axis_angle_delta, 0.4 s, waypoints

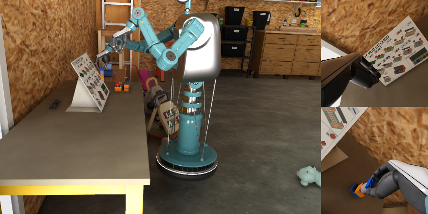R 654 -129 860, 0 0 -100, 100 2 0, 27, tips 15 27 124, 22 68 125, 5 68 125. L 499 332 1037, 0 0 -100, -100 -8 0, 0, tips 12 -42 122, 22 -49 125, 4 -51 126. Base. Camera 413 1877 1223, -9 -95 -31, -100 8 5

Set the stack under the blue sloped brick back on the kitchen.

right position: 0.1 0.0 3.2; gripper: 1.2; thumb: 0.2 1.7 -0.5; index: -0.1 -1.2 -0.3; middle: 0.0 -0.6 -0.2
left position: 0.0 0.0 0.0; thumb: 0.0 0.1 -0.1; index: -0.1 0.2 -0.1; middle: 0.0 0.1 -0.1
base: 0.0 0.0 0.0
